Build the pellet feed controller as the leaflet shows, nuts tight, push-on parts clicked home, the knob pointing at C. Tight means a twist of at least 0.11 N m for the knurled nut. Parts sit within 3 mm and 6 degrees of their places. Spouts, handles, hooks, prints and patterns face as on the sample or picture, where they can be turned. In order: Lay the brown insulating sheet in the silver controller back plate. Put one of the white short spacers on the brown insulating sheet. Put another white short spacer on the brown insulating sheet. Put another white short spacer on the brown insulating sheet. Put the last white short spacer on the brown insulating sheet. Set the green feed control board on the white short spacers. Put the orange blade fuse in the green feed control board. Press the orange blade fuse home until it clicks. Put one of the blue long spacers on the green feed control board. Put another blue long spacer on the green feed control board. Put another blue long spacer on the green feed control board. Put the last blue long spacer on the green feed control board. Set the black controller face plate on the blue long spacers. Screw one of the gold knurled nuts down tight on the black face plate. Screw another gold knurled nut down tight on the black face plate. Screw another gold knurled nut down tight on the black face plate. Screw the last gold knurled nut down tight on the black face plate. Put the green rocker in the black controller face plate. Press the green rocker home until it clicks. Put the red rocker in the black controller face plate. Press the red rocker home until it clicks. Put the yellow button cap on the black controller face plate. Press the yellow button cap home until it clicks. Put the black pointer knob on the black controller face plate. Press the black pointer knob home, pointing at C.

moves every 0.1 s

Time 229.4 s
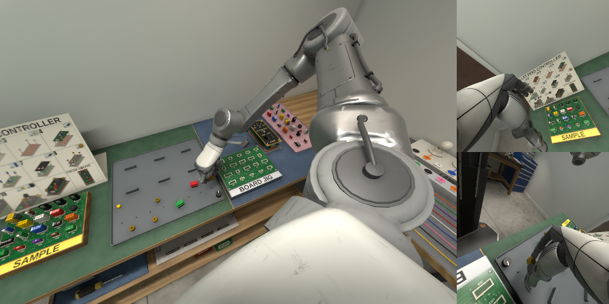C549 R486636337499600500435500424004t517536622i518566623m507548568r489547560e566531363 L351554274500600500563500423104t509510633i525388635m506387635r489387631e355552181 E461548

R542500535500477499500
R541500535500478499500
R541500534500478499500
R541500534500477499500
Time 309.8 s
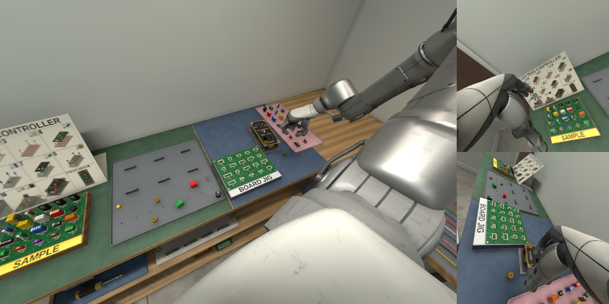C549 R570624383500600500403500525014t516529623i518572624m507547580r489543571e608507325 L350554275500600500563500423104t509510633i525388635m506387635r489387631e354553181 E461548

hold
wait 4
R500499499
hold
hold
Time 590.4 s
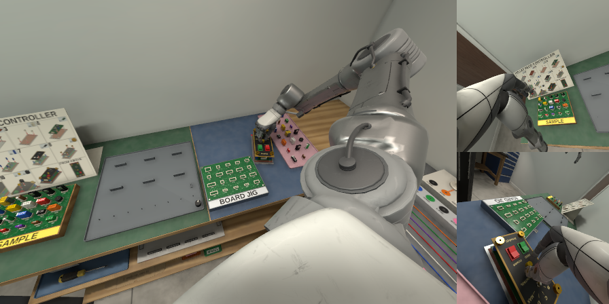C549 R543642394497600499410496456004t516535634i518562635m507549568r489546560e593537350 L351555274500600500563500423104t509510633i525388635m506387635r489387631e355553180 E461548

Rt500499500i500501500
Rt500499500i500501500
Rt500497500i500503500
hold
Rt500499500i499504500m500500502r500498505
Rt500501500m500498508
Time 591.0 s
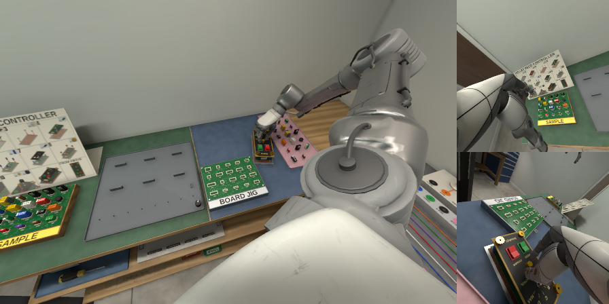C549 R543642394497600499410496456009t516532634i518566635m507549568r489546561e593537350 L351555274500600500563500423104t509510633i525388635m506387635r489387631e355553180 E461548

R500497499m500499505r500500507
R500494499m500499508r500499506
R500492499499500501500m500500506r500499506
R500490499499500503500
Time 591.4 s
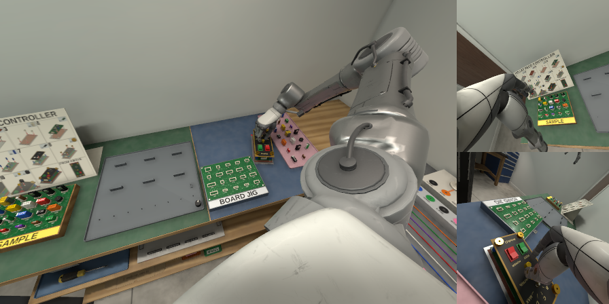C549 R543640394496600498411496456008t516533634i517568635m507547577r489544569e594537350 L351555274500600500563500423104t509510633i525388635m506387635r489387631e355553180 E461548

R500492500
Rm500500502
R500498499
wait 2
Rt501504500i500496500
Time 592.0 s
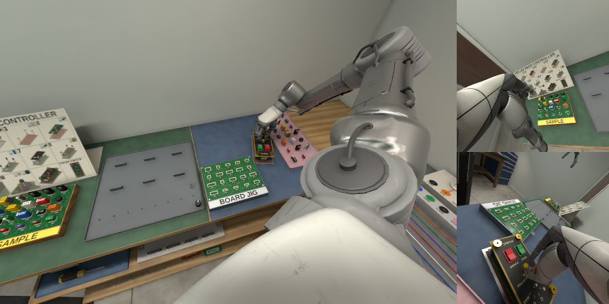C549 R543639394494600498411494456007t516533634i517568635m507547580r489543571e594536350 L351555274500600500563500423104t509510633i525388635m506387635r489387631e355553180 E461548

Rt501505500i500495500
hold
Rt501504500i501495500
Rt501504500i501495500
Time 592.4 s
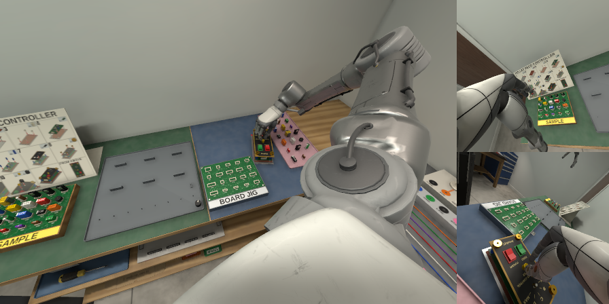C549 R543639394494600498411494456000t517538634i517563636m507547580r489543571e594536350 L351555274500600500563500423104t509510633i525388635m506387635r489387631e355553180 E461548

Rt501504500i501495500
Rt501504500i501495500
Rt500504500i500496500
Rt501504500
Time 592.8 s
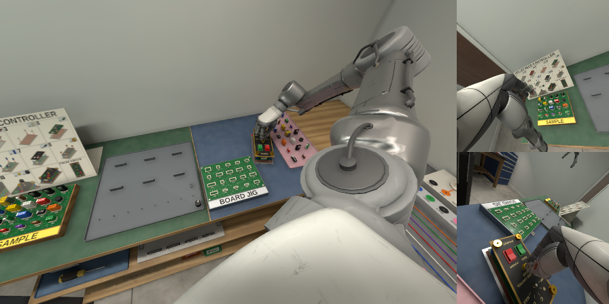C549 R543639394494600498411494456000t517543634i518558636m507547580r489543571e594536350 L351555274500600500563500423104t509510633i525388635m506387635r489387631e355553180 E461548

Rt500505499i500494498m500500499
Rt502517494i503482493m500500497r500500498
R501500498499500501500t502518493i504480492m500500496r500500497
R501501498t501509497i502490497r500500497
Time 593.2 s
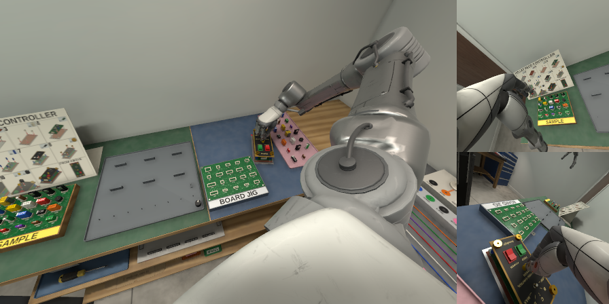C549 R543639394493600497411492456000t518545634i518555636m507547577r489543569e594537350 L351555274500600500563500423104t509510633i525388635m506387635r489387631e355553180 E461548

R500502499t501504499i501496499m500500497r500500497
R500504499t501503499m500500497r500500497
R500505498t501503498i501498499m500500497r500501497
R500507498t502510496i502490496m500500499r500501499
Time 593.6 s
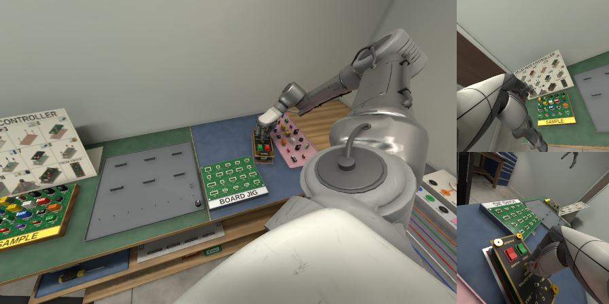C549 R543640395493600497411492456000t517543634i519555636m507547574r489544565e594538350 L351555274500600500563500423104t509510633i525388635m506387635r489387631e355553181 E461548

R500510499t505524490i504476489m500500499
R500513499t504523491i503479490r500501499
R500515498m500501498
R500516498t504536483i506466481m500501498r500501498
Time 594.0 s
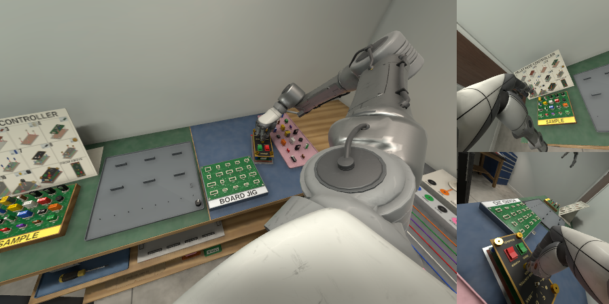C548 R543641396493600497410493456000t518544634i519554635m507548572r489545564e593539352 L350556275500600500563500423104t509510633i525388635m506387635r489387631e354553182 E461548

Rt504535483m500500497r500501497
Rt504535483m500500497
Rt503530486i505471484r500501498
Rt503527488i505473486
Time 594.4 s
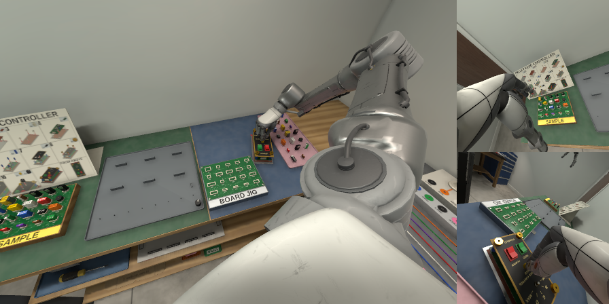C548 R543641396493600497410493456000t518545634i519555635m507548569r489546561e593539352 L350556275500600500563500423104t509510633i525388635m506387635r489387631e354554182 E461548

R500511498t503523490i504477489m500500501r500500501
R500504498t500509496i501491496m500499505r500498504
R500499498t499494500i499507500m500499509r500499506
R500495498t498490500i498512500m500500510r500497508e498493500
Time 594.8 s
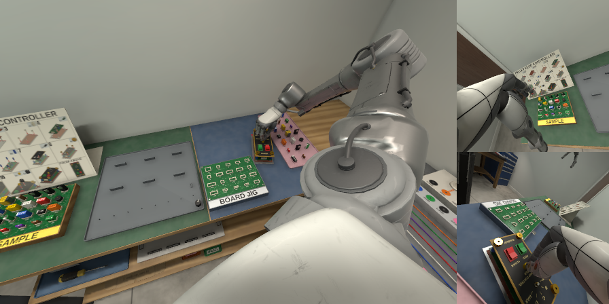C549 R543640395494600497411493456000t517543633i518558635m507547576r489545566e594538350 L350555275500600500563500423104t509510633i525388635m506387635r489387631e354553180 E461548

R500496497501500499500r500499506e498495501
R500500496501500498500t499493501i499507500m500500502r500499504
R501505496501500498500
R500506498
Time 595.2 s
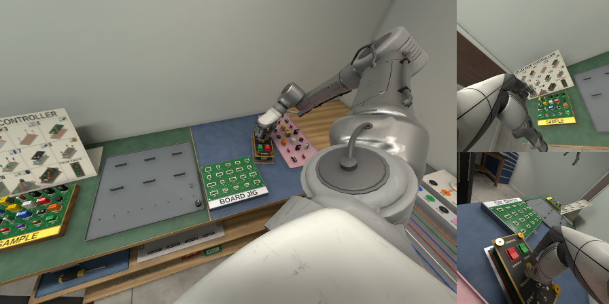C549 R543641394496600498410495456006t516534634i517566635m507547580r489544571e594537350 L351555274500600500563500423104t509510633i525388635m506387635r489387631e355553180 E461548

R500505500
Rm499500500
hold
hold
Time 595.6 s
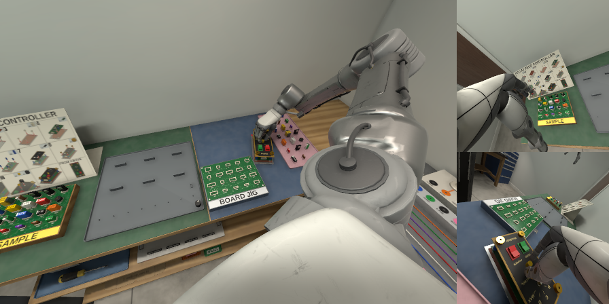C549 R543642394496600498410495456006t516534634i517566635m506547580r489544571e593537351 L351555274500600500563500423104t509510633i525388635m506387635r489387631e355553180 E461548

hold
R500499498
Rt500503500i500499500
Rt501506500i500496501
hold
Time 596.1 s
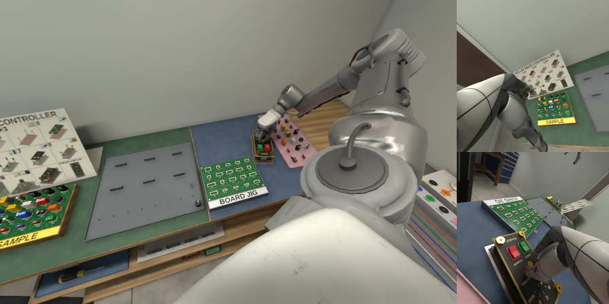C549 R543642394496600498410495456003t516536635i517564636m506547580r489544571e593537351 L351555274500600500563500423104t509510633i525388635m506387635r489387631e355553180 E461548

Rt500501500i500495500
Ri501495499
Rt501507498i501494498m500500499r500500499
Rt501508498m501500497r500500497
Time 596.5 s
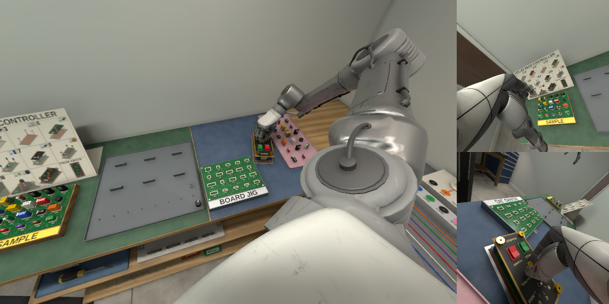C549 R543642394496600498410495456002t516536635i517562636m506547579r489544571e593537351 L351555274500600500563500423104t509510633i525388635m506387635r489387631e355553180 E461548

Rm501500496
Rr500500497
Rm500500497r500501497
hold
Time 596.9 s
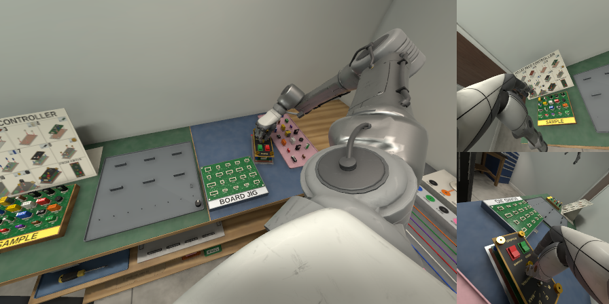C549 R543642394496600498410495456001t516537635i517562636m507547575r489544567e593537351 L351555274500600500563500423104t509510633i525388635m506387635r489387631e354553180 E461548

hold
R500498499
R500497499
hold
R500496498
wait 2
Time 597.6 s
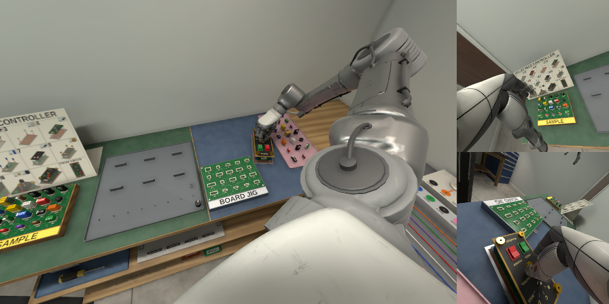C549 R543642394496600498411495456001t516537635i517562636m507547575r489545566e593537350 L351555274500600500563500423104t509510633i525388635m506387635r489387631e355553180 E461548

Rm500500499
Rt500503499i500498499
Rt500499500i500501500m500500501
Rm500500501
Rt500499500i500501500
Rt500499500i500501500
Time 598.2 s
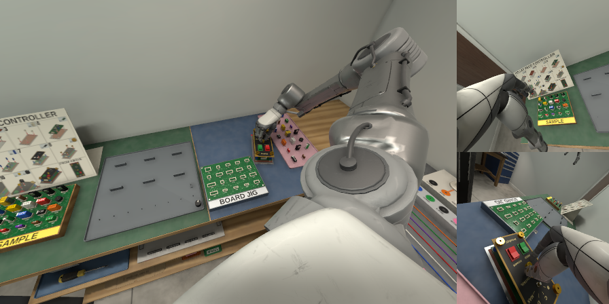C549 R543641394496600498410495456004t516535635i517563636m507547575r489545566e594537350 L351555274500600500563500423104t509510633i525388635m506387635r489387631e355553180 E461548

R500499499t500498500i500502500
Rt499496500i499506500r500500501
Rm500500502r500499503
Rt500498500i499504500r500499504
Rm500500502r500499504
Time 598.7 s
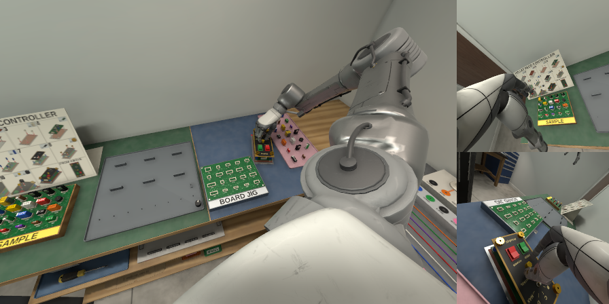C549 R543641394496600498410495456010t515532635i516569636m507547577r489544568e593537350 L351555274500600500563500423104t509510633i525388635m506387635r489387631e355553180 E461548

Rm500500502
Rm499500502
R500496499m499500502
R500492499m500500502
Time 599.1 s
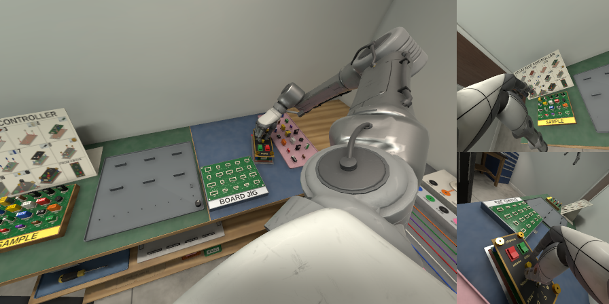C549 R543641394496600498411495456010t515532635i516569636m506547579r489543571e594537350 L351555274500600500563500423104t509510633i525388635m506387635r489387631e355553180 E461548

R500486498
R500482498t500501500m500500501
R500485499
hold
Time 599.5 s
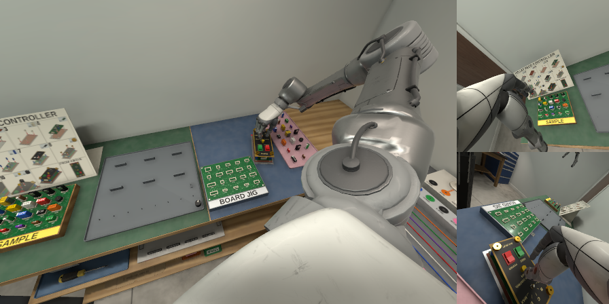C549 R543635394496600498410496456009t515532635i516569636m507547580r489543571e595534349 L351555274500600500563500423104t509510633i525388635m506387635r489387631e355553180 E461548

hold
R498499497t500501500i500498500
R490499488500497500500t500498499i500502499
R481498478500493500500t499495499i500505499
